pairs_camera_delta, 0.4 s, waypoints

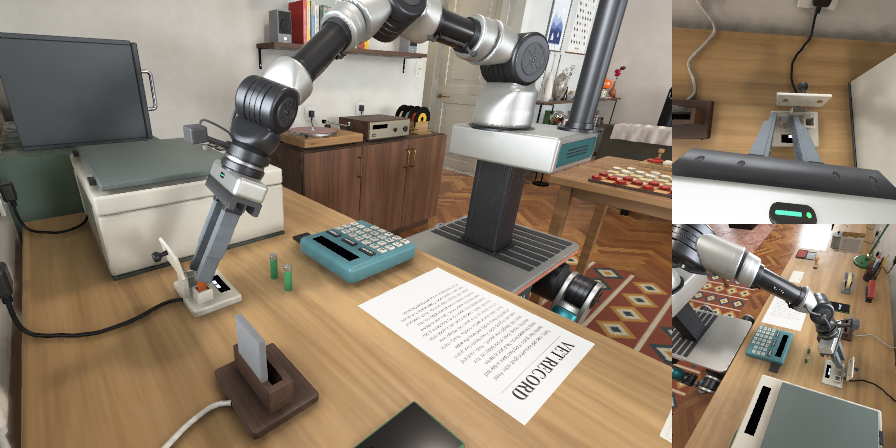R -211 71 568, -40 91 13, -53 -34 78, 28. Camera 358, 2 -92 -39

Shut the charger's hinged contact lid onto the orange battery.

position x=-46 y=-58 z=-32 rotation rx=-2.1 ry=-1.2 rz=+2.7
